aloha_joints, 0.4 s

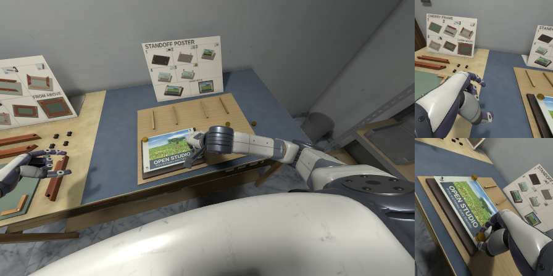R joints 34 33 -61 134 23 -89 46, 395 -45 69, 0 -1 -100, 88 47 0, 11, tips 11 28 125, 18 63 126, 7 45 69, -10 42 62, -21 41 56. L joints 29 111 -63 125 9 -5 136, 428 401 150, 28 -58 -77, -90 -44 0, 38, tips 11 -9 124, 21 -88 125, 5 -36 72, -9 -34 63, -20 -35 59. Torso joints 705. Base. Head -15 56. Camera 119 -18 584, 54 -14 -83, -26 -97 0
[0.503, 1.937, -1.101, 2.190, 0.159, -0.089, 2.375, 0.39, 0.011, -0.009, 0.124, 0.021, -0.088, 0.125, 0.005, -0.036, 0.072, -0.009, -0.034, 0.063, -0.020, -0.035, 0.059, 0.601, 0.584, -1.058, 2.345, 0.395, -1.556, 0.811, 0.11, 0.011, 0.028, 0.125, 0.018, 0.063, 0.126, 0.007, 0.045, 0.069, -0.010, 0.042, 0.062, -0.021, 0.041, 0.056, 0.705, 0.000, 0.000, 0.000, -0.262, 0.979]

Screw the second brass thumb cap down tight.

[0.504, 1.938, -1.102, 2.190, 0.159, -0.088, 2.375, 0.39, 0.011, -0.009, 0.124, 0.022, -0.087, 0.125, 0.005, -0.036, 0.072, -0.009, -0.034, 0.064, -0.020, -0.035, 0.059, 0.601, 0.584, -1.058, 2.346, 0.394, -1.558, 0.812, 0.17, 0.016, 0.024, 0.124, 0.016, 0.068, 0.126, 0.007, 0.045, 0.069, -0.010, 0.042, 0.062, -0.021, 0.041, 0.056, 0.705, 0.000, 0.000, 0.000, -0.263, 0.979]
